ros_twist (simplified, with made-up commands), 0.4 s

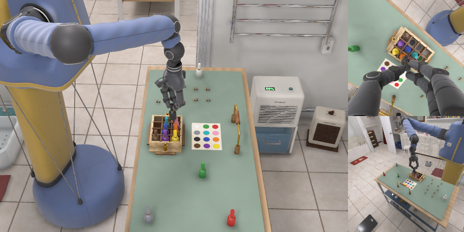R 677 -167 194, -1 2 -100, -77 64 2, 3, tips 0 -13 176, 15 16 178, -15 10 176. Base. Camera 1113 -1448 1309, -24 71 -66, 95 32 0

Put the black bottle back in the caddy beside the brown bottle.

twist: {linear: {x: -0.132, y: -0.056, z: -0.099}, angular: {x: 0.02, y: 0.03, z: 0.00}}
gripper: {position: 0.000}
thumb: {thumb_x: 0.000, thumb_y: 0.000, thumb_z: 0.000}
index: {index_x: 0.000, index_y: -0.002, index_z: -0.002}
middle: {middle_x: 0.000, middle_y: -0.003, middle_z: 0.000}
cmd_vel: {linear: {x: 0.000, y: 0.000}, angular: {z: 0.000}}
